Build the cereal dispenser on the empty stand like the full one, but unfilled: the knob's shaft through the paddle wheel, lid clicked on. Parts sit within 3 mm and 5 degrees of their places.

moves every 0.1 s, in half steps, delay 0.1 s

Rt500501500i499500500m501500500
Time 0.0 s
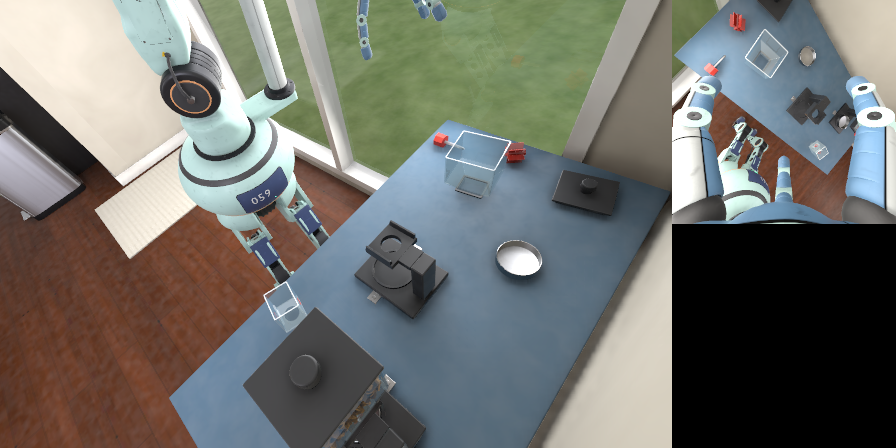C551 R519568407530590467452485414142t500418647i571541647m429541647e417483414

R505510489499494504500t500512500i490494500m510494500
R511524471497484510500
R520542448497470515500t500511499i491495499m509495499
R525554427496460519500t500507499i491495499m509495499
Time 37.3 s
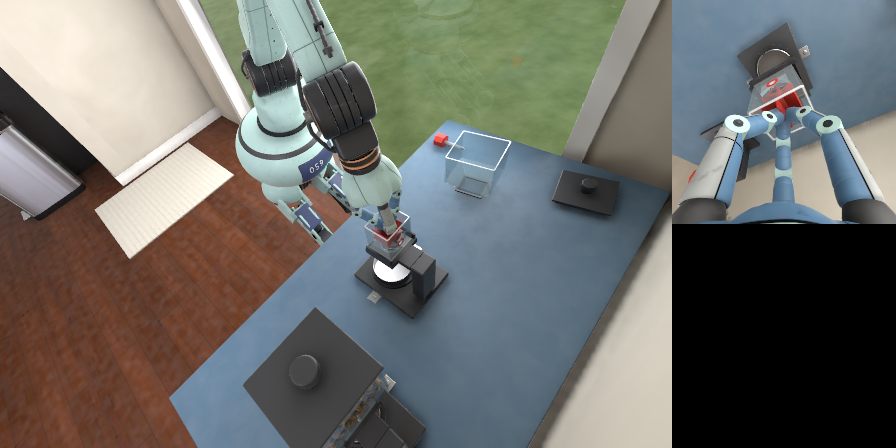C551 R496621341513599496597487478001t500492646i509505647m493503646e461523419

hold
Ri492493495
hold
hold
Rt500503499i496497498m504499499
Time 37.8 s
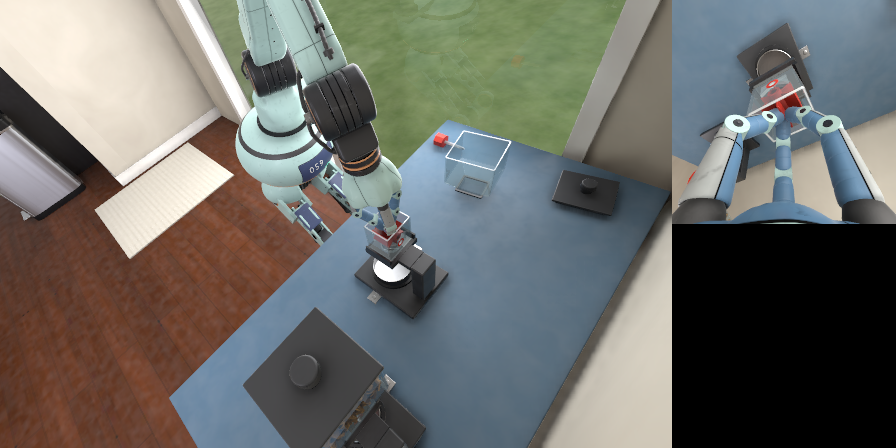C551 R496621341513599496597487478001t500492646i509504647m493503646e461523419

Rt500501500i500501500m500500501
Rt500498500i502501500m498501500
Rt500498499m498501499
Ri501500499m498501499
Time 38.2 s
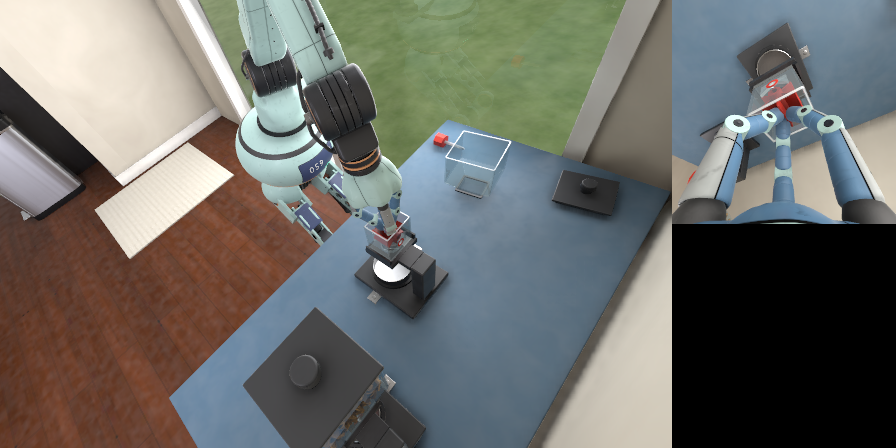C551 R496621341513599496597487478003t500491646i510506648m492503647e461523419

hold
Ri501501500m499501500
Rt500499501i500501500m499502501
hold
Rt500499501
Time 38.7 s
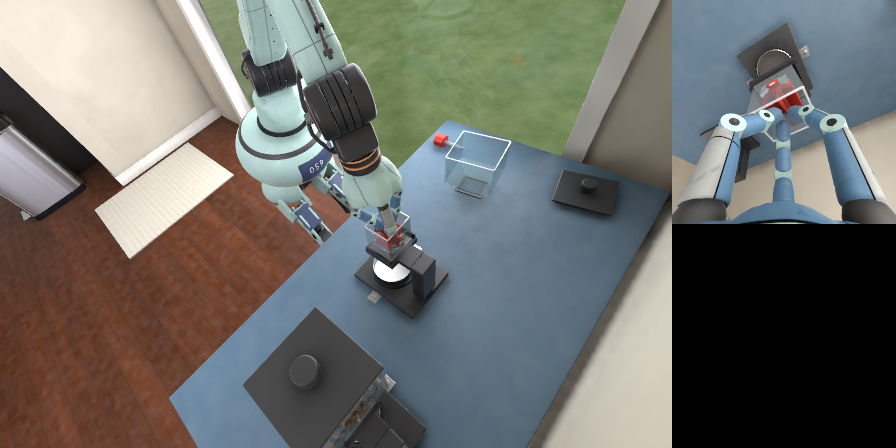C551 R496621341513599496597487478007t500489646i511506647m491504646e461523419

hold
R500488500m499501500
R500466500
R506442509t500488500i510505500m489507500
R515424523498504499500t500478500i519511500m480512500
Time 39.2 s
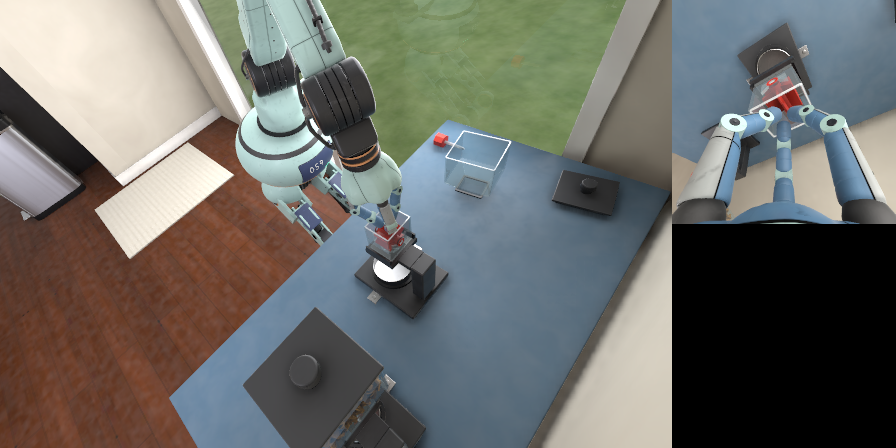C551 R496618341513599496597487478008t500488646i511507647m490506646e460522420

R531424546497506498500t500479500
R547446575498508496500
R558472595497512493500m495503500
R560494602494514488500
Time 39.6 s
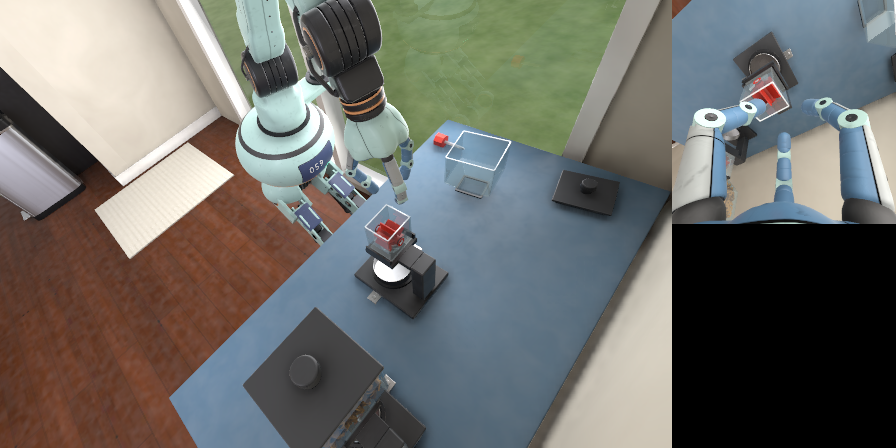C551 R503604351514599494595485474050t500467647i528516647m472516646e458516431

R558510605490516486500
R555522605490516483500
R553532606491516481500
R548540605494518484500
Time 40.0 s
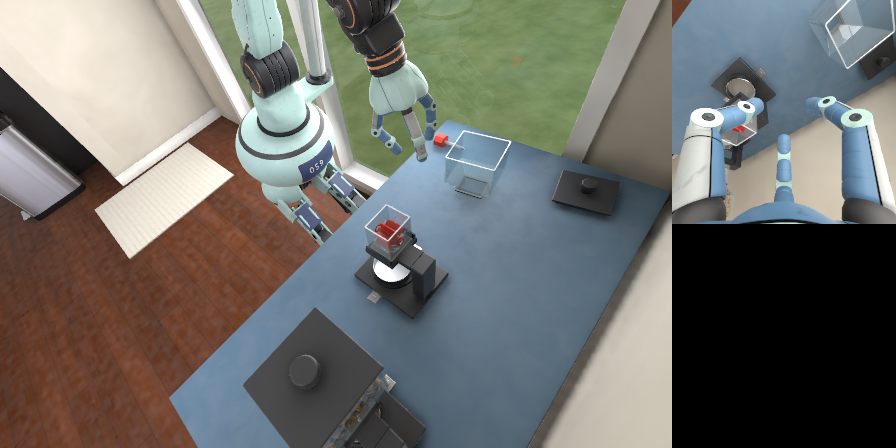C551 R516605373522596484590474465053t500465647i530518647m470517646e453509447

R545546603496518488500
R540550602500518493500
R538554603507518497500
R533556602510518503500
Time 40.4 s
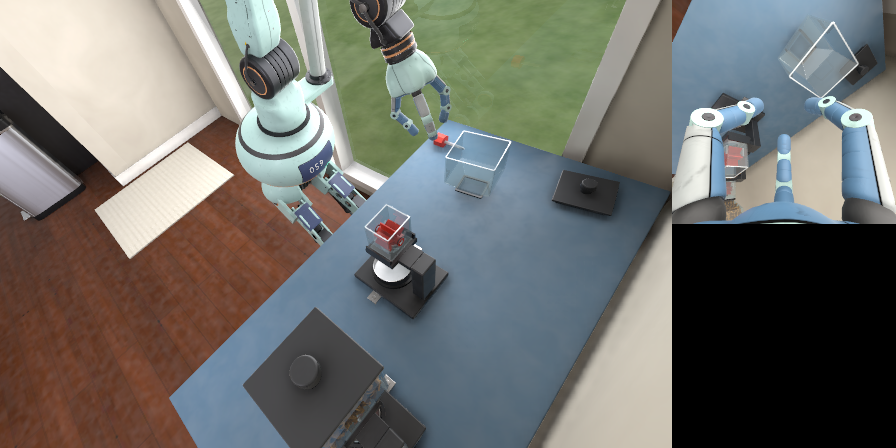C551 R526614395527593477582465454053t500465647i530518647m470517646e449508454

R528558598514518508500
R526560599516516509500
R523566599514516508500
R520566600511514508500
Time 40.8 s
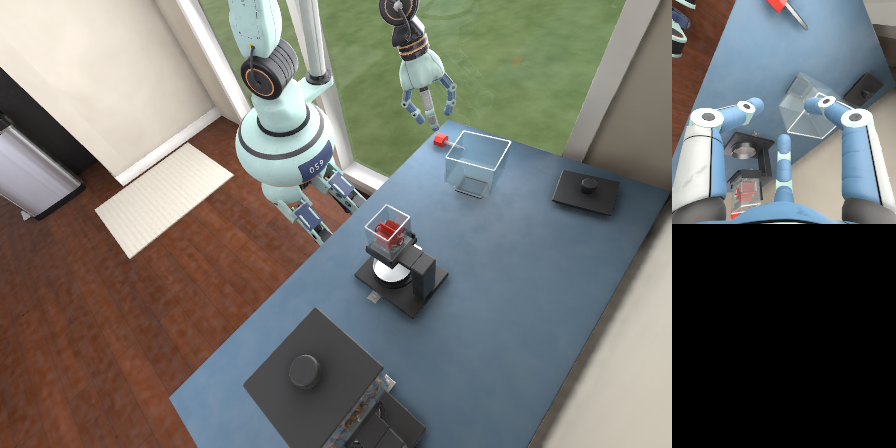C551 R532626418520596481576473441053t500465647i530518647m470517646e456509451

R517568598508512506500
R515570594506512502500
R513562578504510501500
R512550555
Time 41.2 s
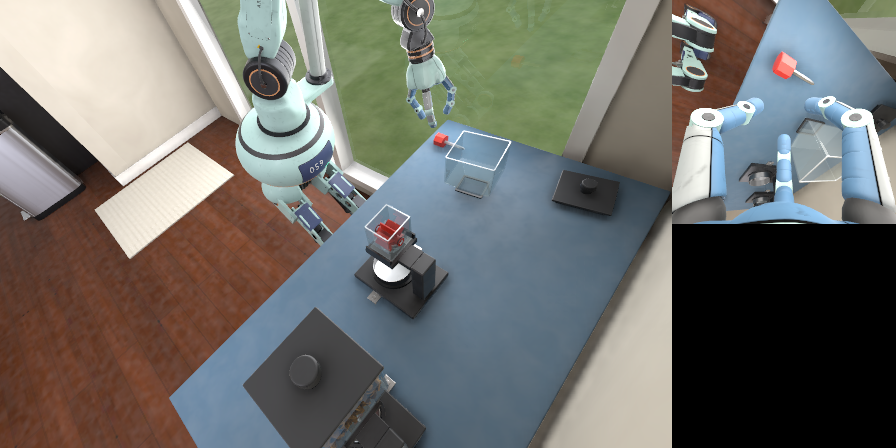C551 R536641439514598484571479432053t500465647i530518647m470517646e469513452

R510534531501502498500
hold
R500504503
hold
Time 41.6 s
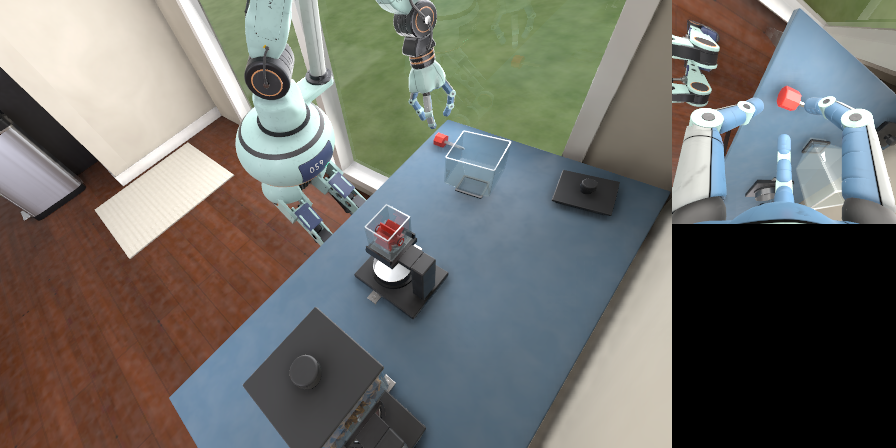C551 R538649447514598484569479430053t500465647i530518647m470517646e477516453

hold
hold
R502524494
R504550491502498501500
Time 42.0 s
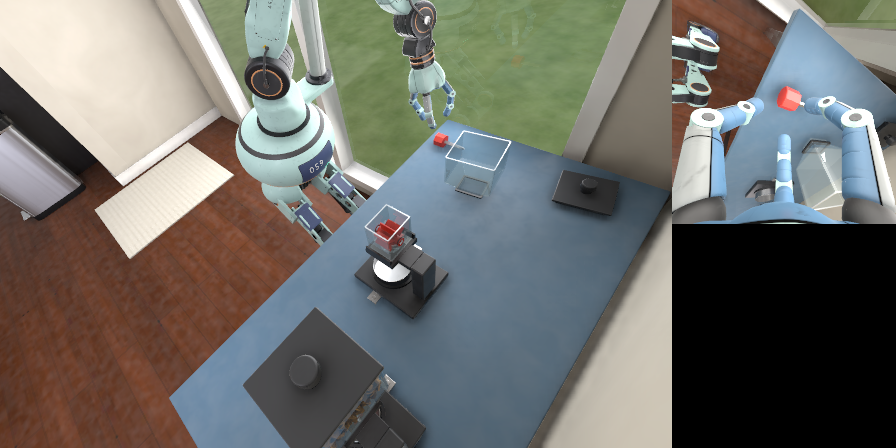C551 R538649447514598485569479430053t500465647i530518647m470517646e477516453

R506558492
R507554493
R506542495
R503530495t500505500i495497500m504498500
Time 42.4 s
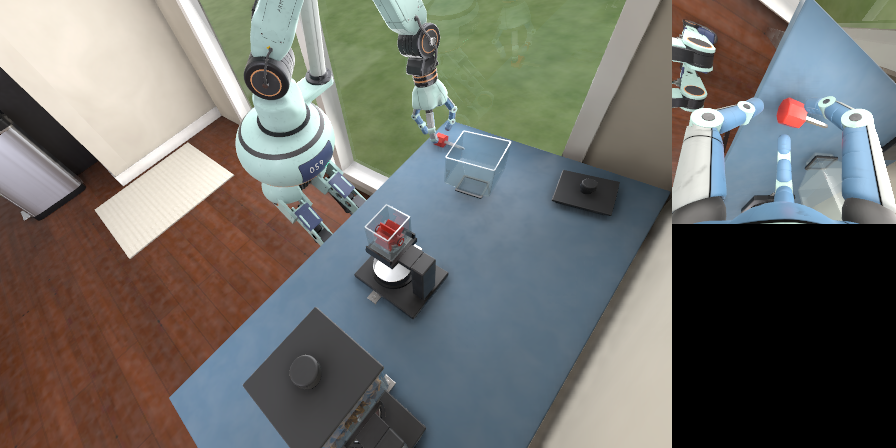C551 R539661445514598486569480431053t500465647i530518647m470517646e486522451

R502518497
Rt500505500i495497500m504498500
Rt500505500i495497500m504497500
R500500500t500505500i495497500m504497500
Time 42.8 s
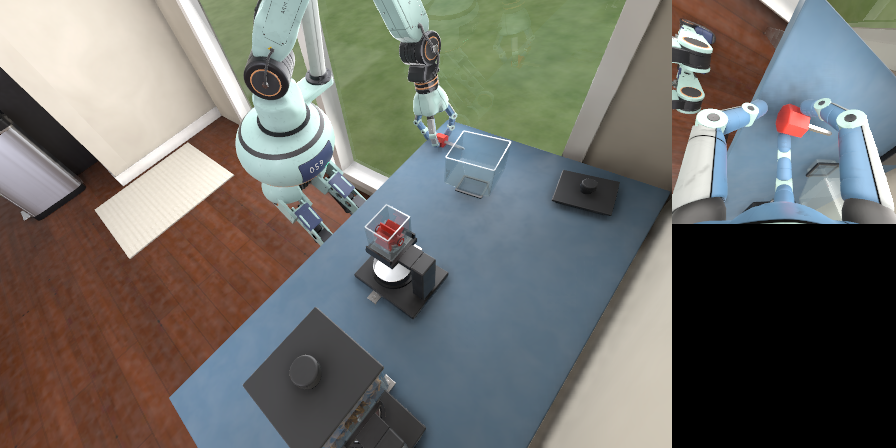C551 R539664445514598486569480431043t500470647i525515647m474515646e490525451

Rt500505500i495497500m504497500
Rt500505500i499500499m500501500
Rt500505500i500500499m500501500
Rt500505500
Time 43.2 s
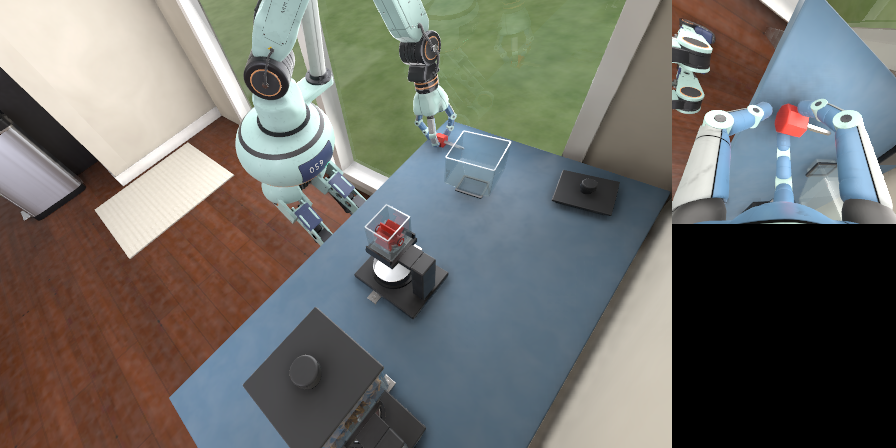C551 R539664445514598485569480431037t500477647i524513647m475514647e490525451

Rt500505500
Rt500505500
Rt500505500
Rt500505500
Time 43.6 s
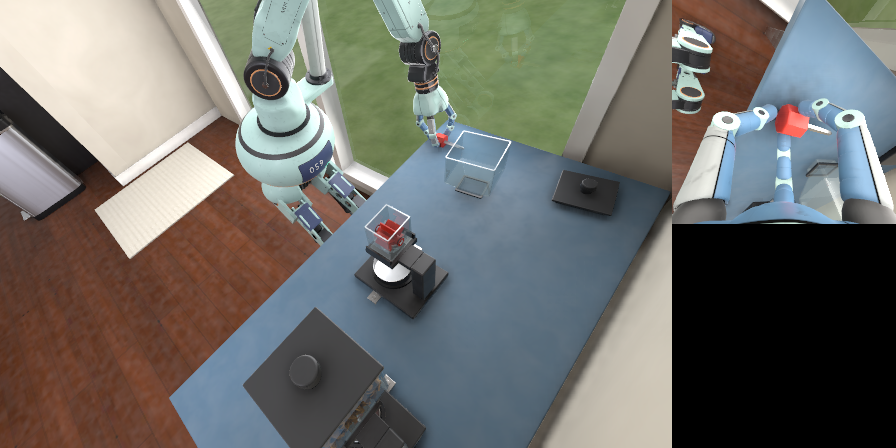C551 R539664445514598485569480431033t500483647i524513647m474514647e490525451

Rt500505500
Rt500505500
Rt500505500
Rt500505500
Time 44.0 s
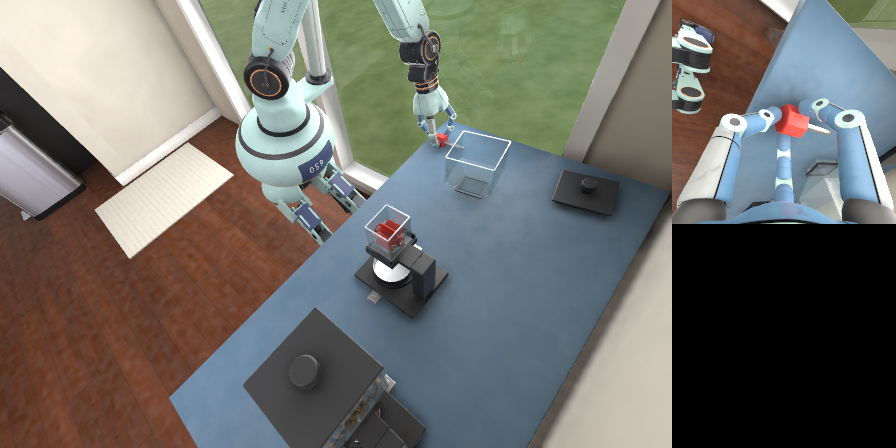C551 R539664445514598485569480431029t500489647i524513647m474514647e490525451

Rt500505500
Rt500503498i495497498m506497498
Rt500507495i486493494m514492494
Rt500512492i479489490m521488490
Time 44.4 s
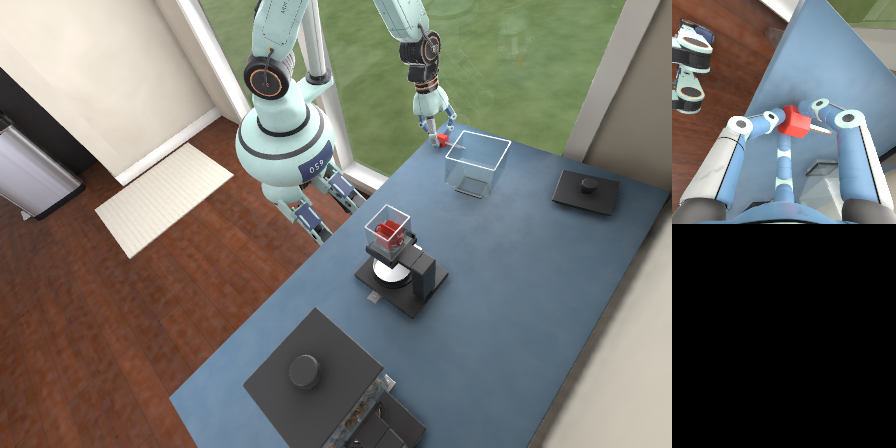C551 R539665445514598485569480431026t500493646i524513646m475514647e490525451

Rt500513492i479489490m521488490
Ri480490490m521490490
R500496500
R500474500
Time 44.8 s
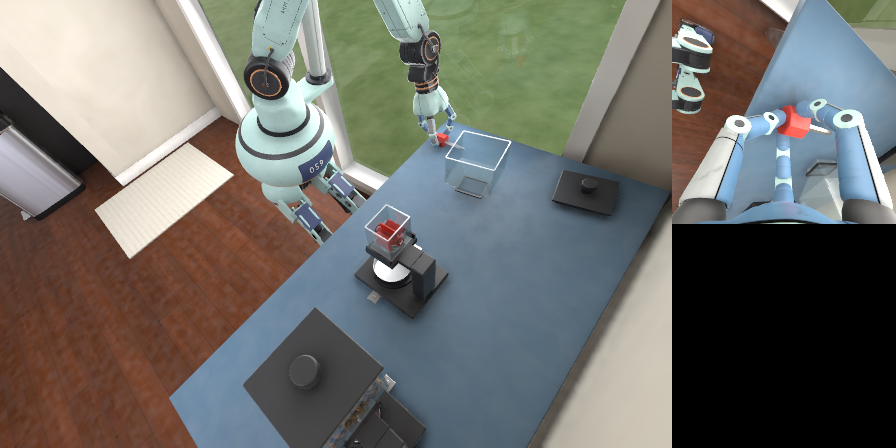C551 R539664445514598486569480431022t500494645i522511646m477512646e490525451

R498452499t500511493i480491490
R489436492502500501500
R477430484504500505500
R456426462503500507500
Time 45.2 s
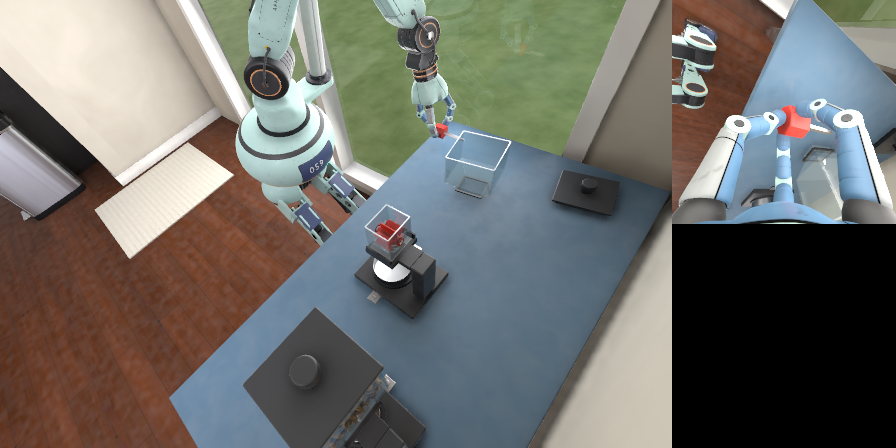C551 R538654443513598486570481431022t500494644i522511646m477512646e482520451

R436428438498500506500
R424440417494500501500t500511494i479492490m521491490
R422456406488500496500
R423468401485500494500
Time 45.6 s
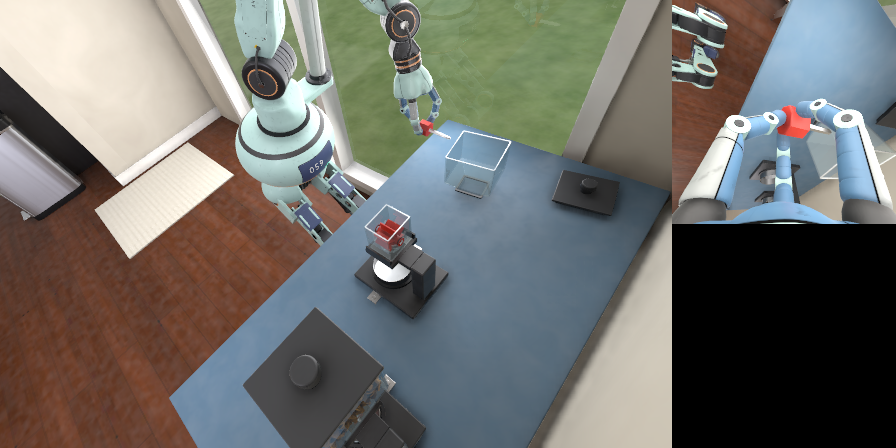C551 R524639429512598485570481431022t500494644i522512646m477512646e463511450

R423474401485502497500
R418480398487502501500
R417484399490500503500
R414486400496502509500
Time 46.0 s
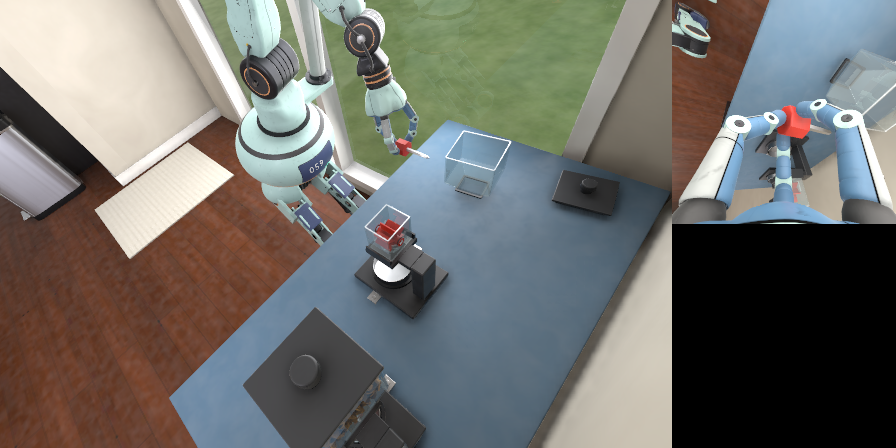C551 R507634407515596477569473433022t500494645i522512646m477512646e450508453

R413486402498502513500t500510494i479492490m522492490
R411488400500502514500
R410490399499502512500
R411492400499502509500
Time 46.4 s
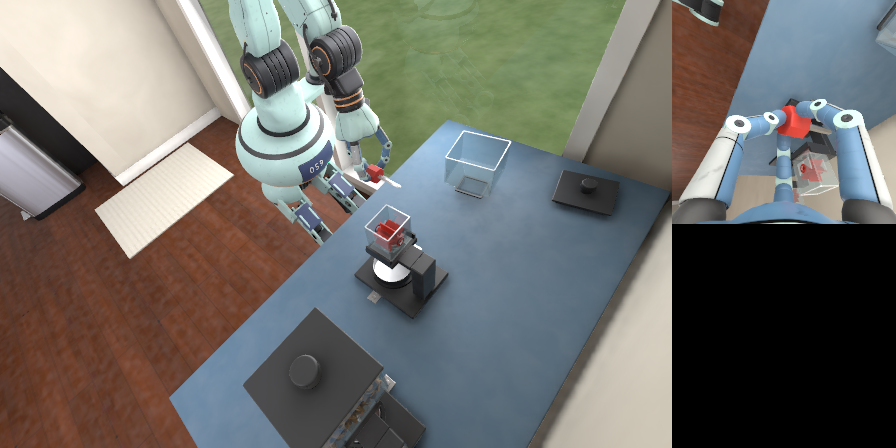C551 R488631387508597477570478432022t500494644i522512646m477513646e449508453

R419492406497500505500
R445496422493500503500
R473498442491500499500
R490500469
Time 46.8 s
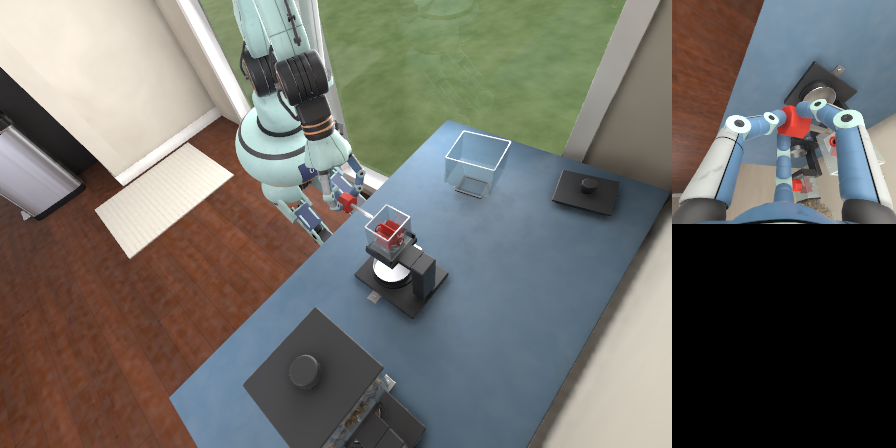C551 R474630368507597475571478433022t500494644i522512646m477513646e451509446

Rt500510495i478493490m523492490
hold
R500500500
hold
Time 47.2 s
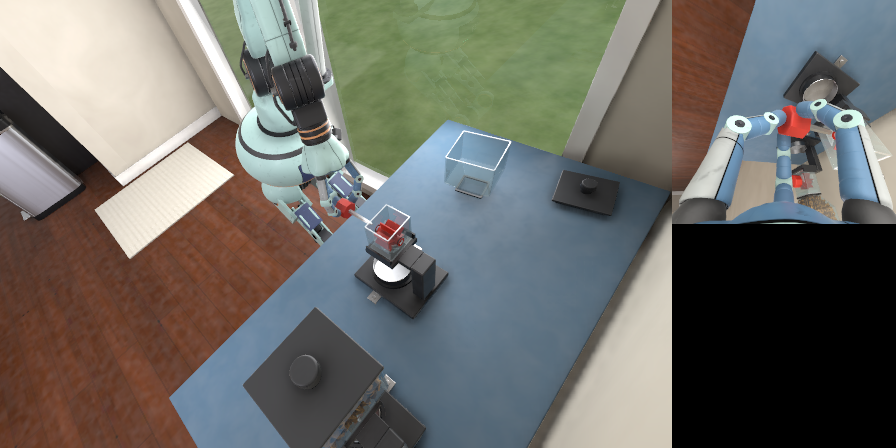C551 R473630366507596473571476433022t500494645i522512646m477513646e451510444

hold
R507502493495502504500
R515502486492502504500
R518502486493502503500
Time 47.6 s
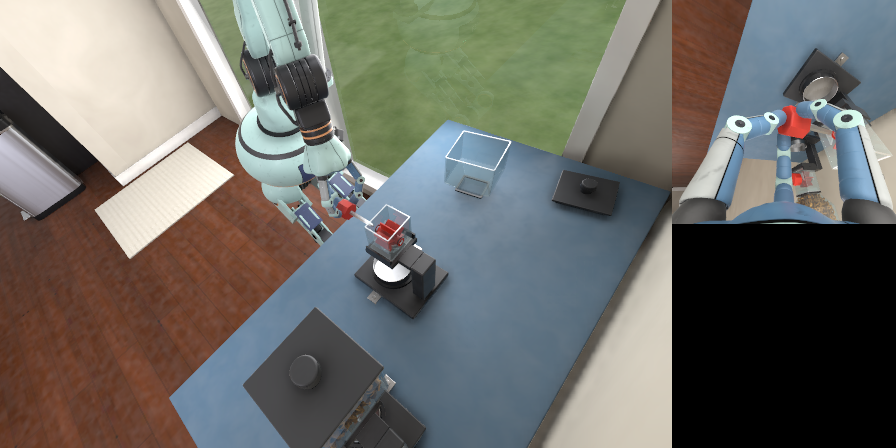C551 R474630365505596471571476433022t500495645i522512646m477513646e451510444

R515500486
R514500488
R512500486
R512500486501500498500t500508495i477494490m524492489
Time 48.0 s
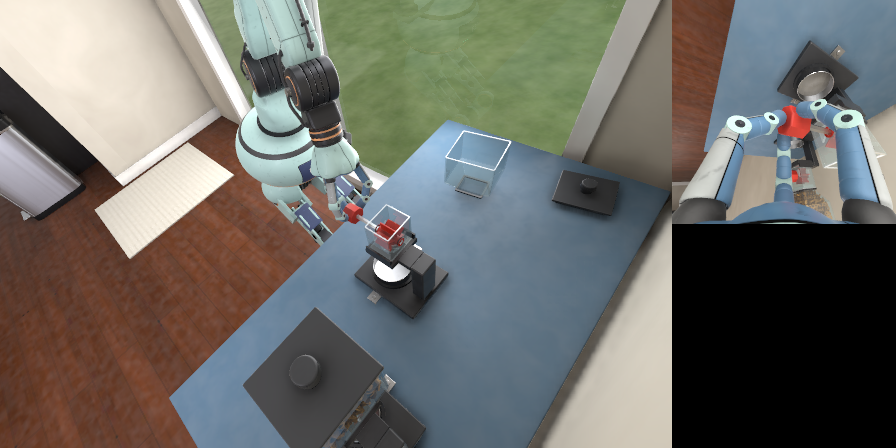C551 R478631362504595469570475433022t500495645i522512646m477513646e453511442

R512500486503500495500
R510500485511500488500
R509500484521500481500
R510498483526500474500
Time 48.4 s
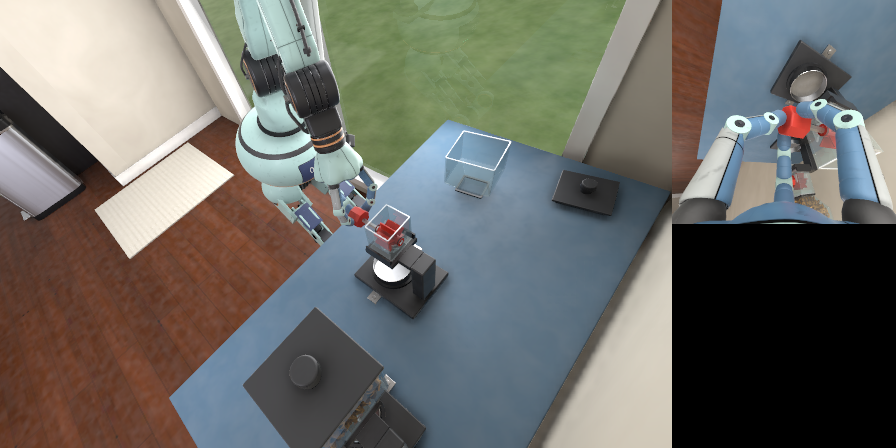C551 R480631359510596475569475432022t500495645i522512646m477513646e454512439

R513500482527500472500t500508496m523492489
R513500482527500472500
R510500483526500474500
R509502484526500474500
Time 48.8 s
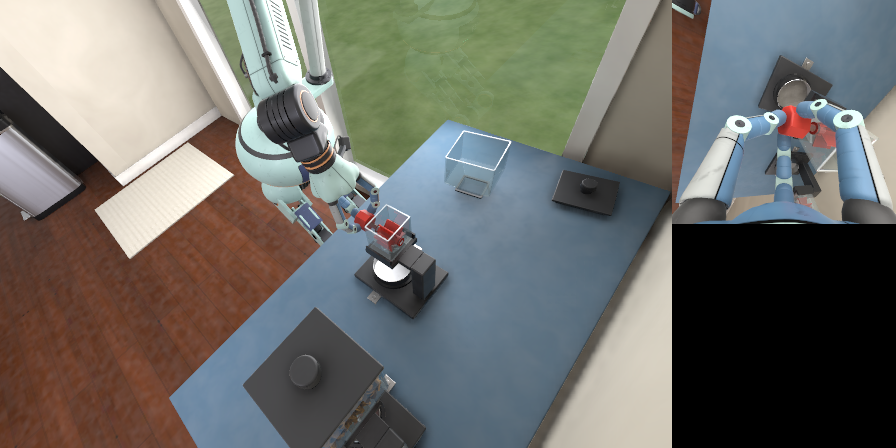C551 R483630356529595494564476427022t500495645i522512646m477513646e454515429

R509502484522500476500
R509502484515500482500t500507496
R509502487510500490500
R507502493
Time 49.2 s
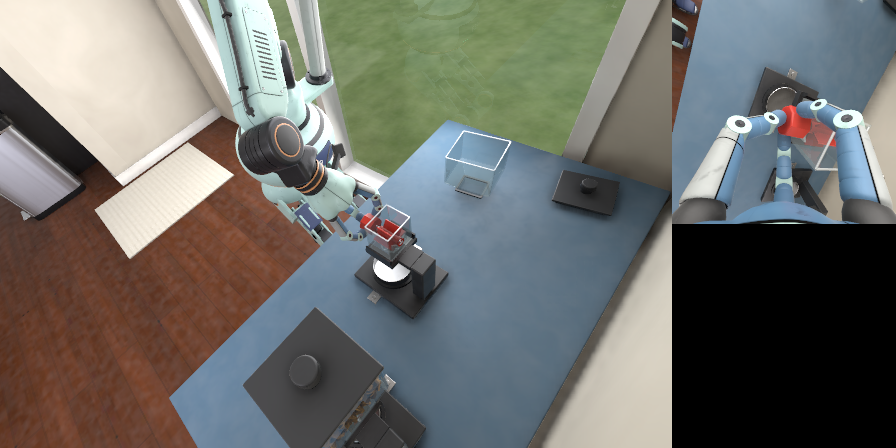C551 R486631353543590507560477423022t500494645i522512646m477514646e452521419

R502502497501500498500
hold
Ri477495489
hold
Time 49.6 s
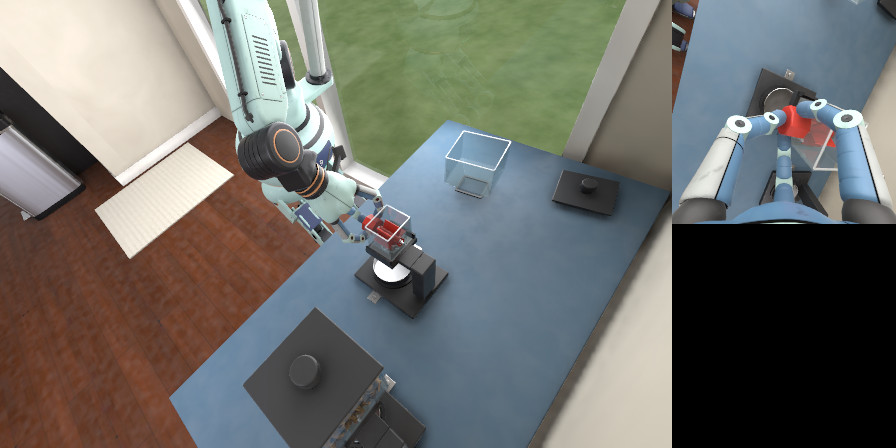C551 R486631352544589508560478423022t500494645i522512646m477514646e452522417

Ri476495489
R500500500
hold
Rt500505498i483494493m518493493
Rt500502499i494498498m506498498
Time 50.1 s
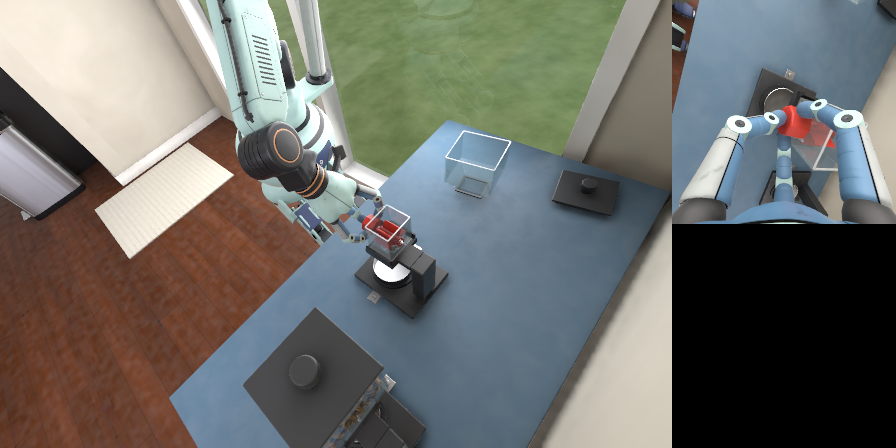C551 R486631352544589508560478423022t500495645i522512646m477513646e452522417

Rt500499500i501500500m499501500
Rt500497500i502502500m497502500
Rt500495500i504503500m496503500
Rt500479500i511508500m489507500
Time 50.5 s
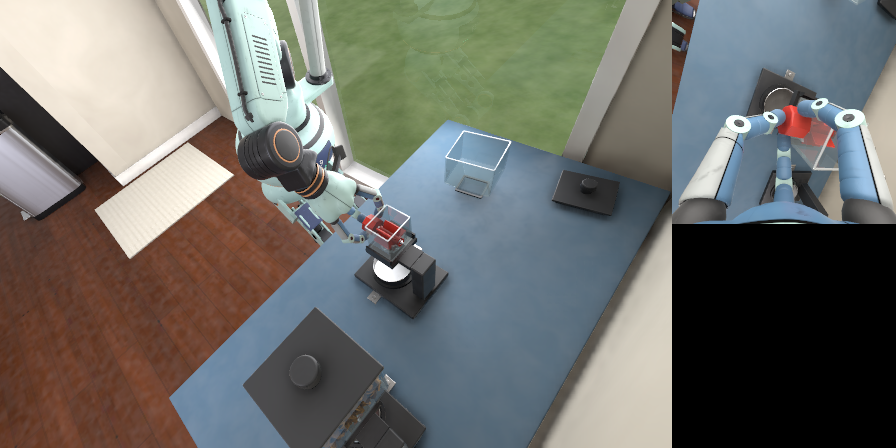C551 R486631352544589508560478423026t500493645i524513646m475514646e452522417

Rt500478501i511508500m491505500
Ri505504500m496502500
Rt500492501i501501501m503498500
Rm507496501
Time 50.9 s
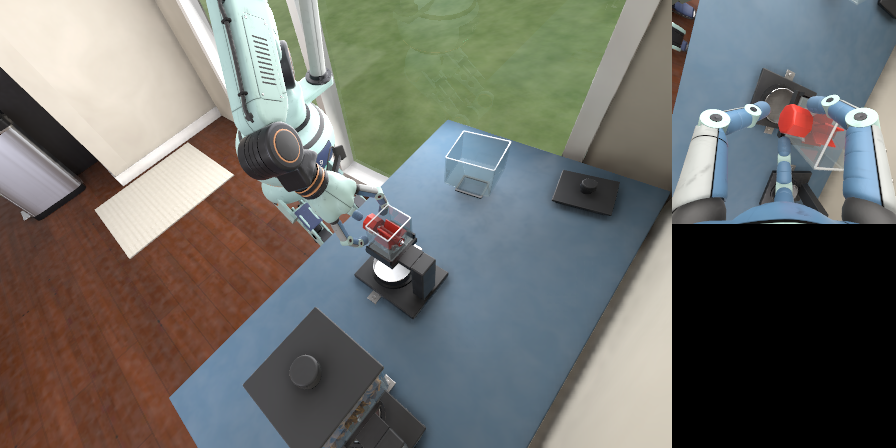C551 R486631352544589508560478423055t500472646i533519646m466520646e452522417

Ri499500501m506497500
hold
Ri499500500
hold
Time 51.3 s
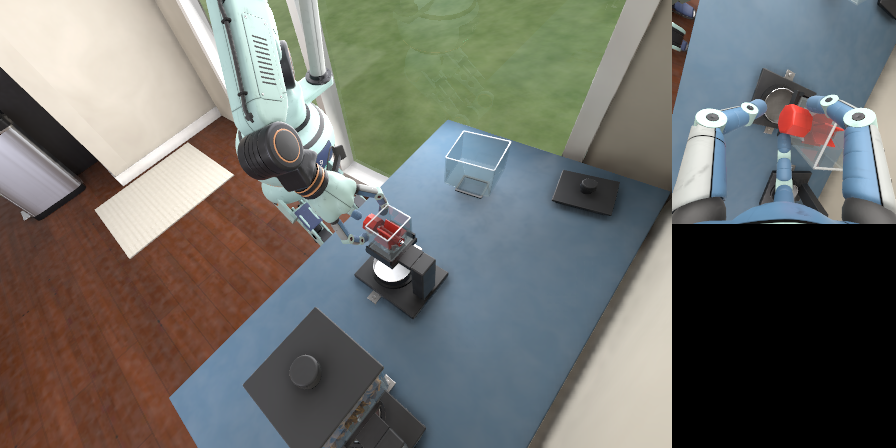C551 R486631352544589508560478423050t500469647i532518647m473516646e452522417

Ri499501500
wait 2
R484488508t500496500i502503500m497501500
R469476520t500492500i506505499m494503500
R465462536499500502500t500481500i517510499m484509500
R476452551499498502500t500472500i525514500m475514500
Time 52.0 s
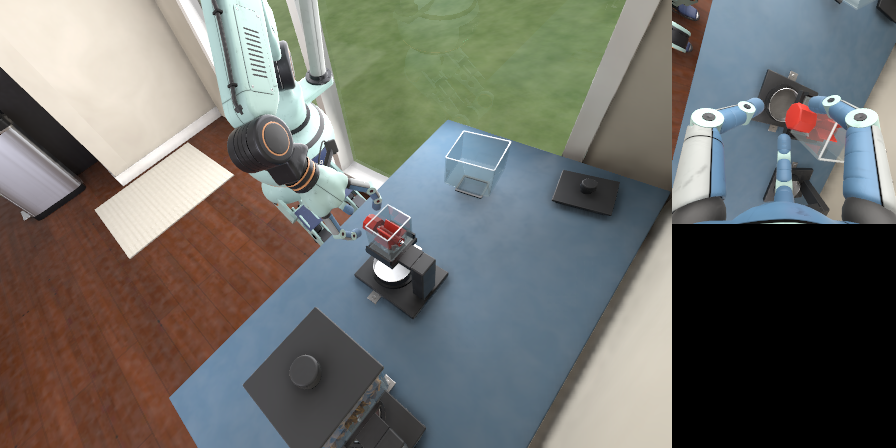C551 R482627355544589508560477423059t500464647i535521647m469518647e451520420

R502446570496496502500t500465500i532517500m468518500
R533448582495494504500t500474500i523512500m475515500
R563460584494492505500t500485499i510505499m485509499
R586476573492492504500t500494499
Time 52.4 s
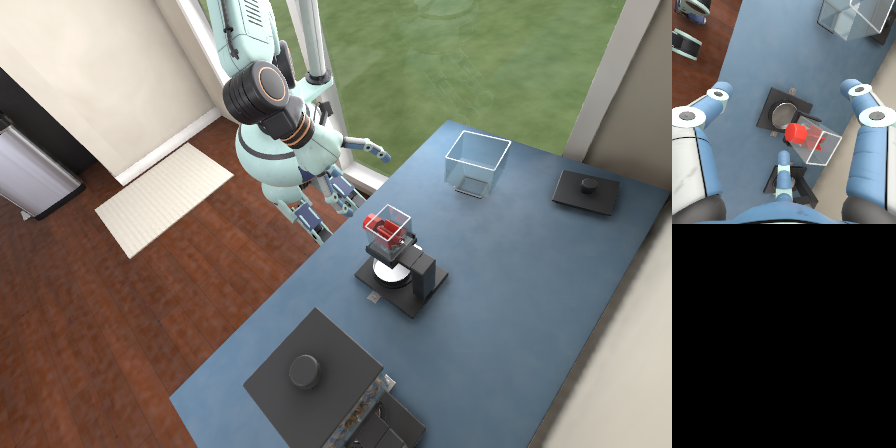C551 R485616370542590506562476426132t500428647i567539647m438536647e450512437

R599492558492492504500
R607502549492492504500
R609508540492490504500
R611510537490490503500
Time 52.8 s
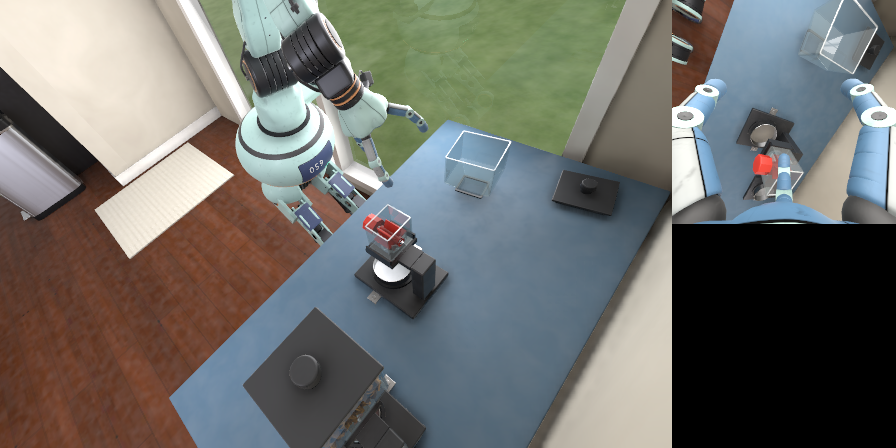C551 R507615383538593502568474432136t500424646i566538647m435538647e451509448

R612512535490492503500
R612516535492492504500
R609522533493494503500
R602526533494494501500
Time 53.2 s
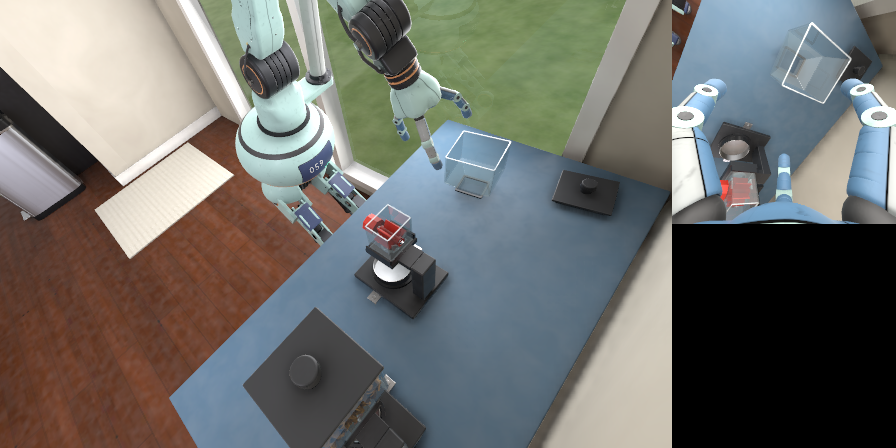C551 R530618390534594498573473438136t500424646i566538647m435538647e456511445

R578526528
R549522517498498499500
R523514509
R508506503
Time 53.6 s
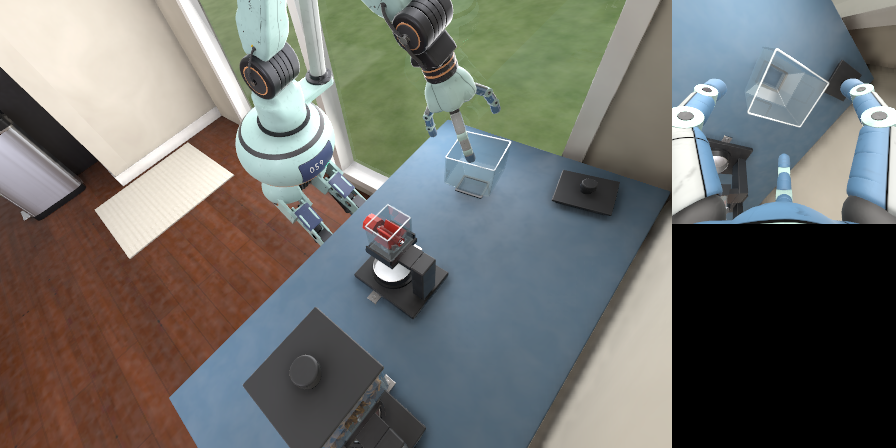C551 R545623396533594497575472440136t500424646i566538647m435538647e465514441

hold
R501500498500500500500
hold
hold
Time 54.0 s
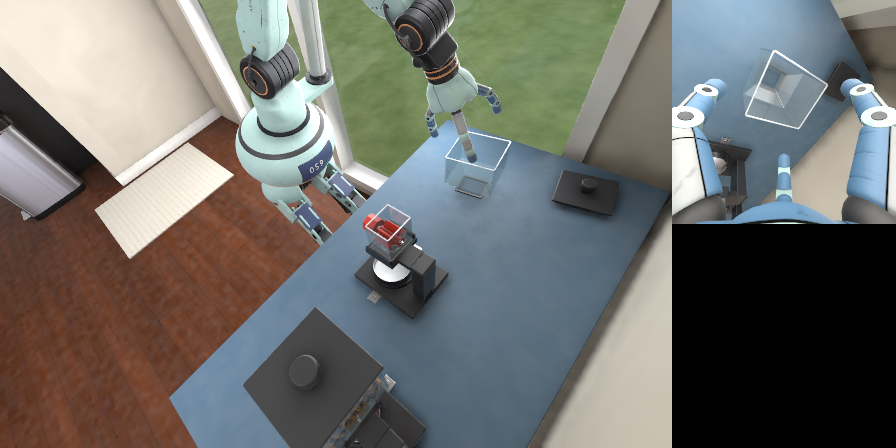C551 R545623396533594497575472440136t500424646i566538647m435538647e466515441

hold
R507522500
R516546499
R521556498
R520554497
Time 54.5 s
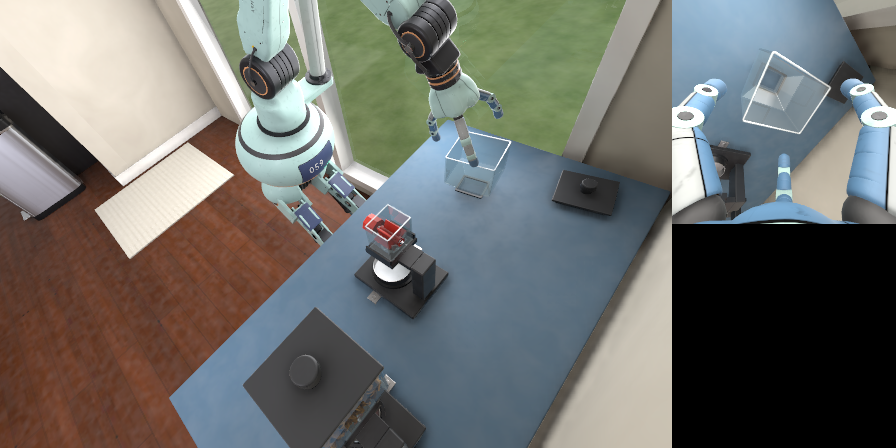C551 R546628396533594497575472440136t500424646i566538647m435538647e469516439

R517550497
R516546499
R513536499
R508526499t500506500i496498500m504497500
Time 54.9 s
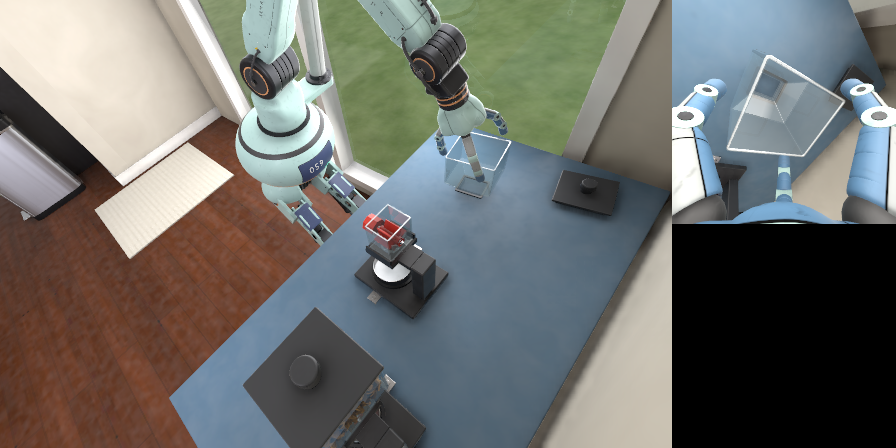C551 R550639395533594497575472440136t500424646i566538647m435538647e476521434

R506514499
R503506500i496498500m504497500
R502502501t500503500i496498500m504498500
Ri496498500m504498500
